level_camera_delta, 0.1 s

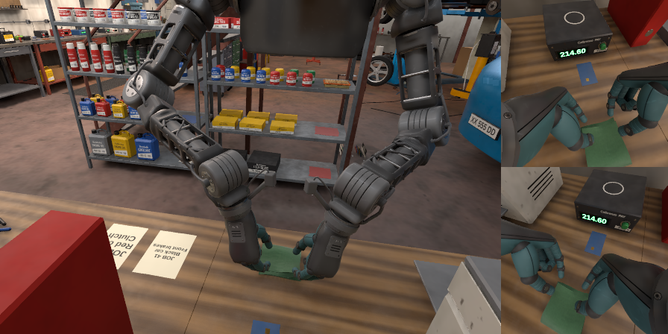R 51 470 474, 47 76 45, -11 56 -82, 14, tips 15 26 124, 15 67 125, 6 44 74, -10 40 66. L 115 472 459, -34 75 56, 9 -57 82, 14, tips 15 -27 124, 15 -67 126, 6 -44 74, -10 -40 66. Base. Camera 539, 1 47 88, 100 -3 0

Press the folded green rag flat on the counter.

R494506502467501504503t500498500i500502500m500500499r500500500 L491506505467501505502t500502500i500498500m500500500r500500500 B500500500
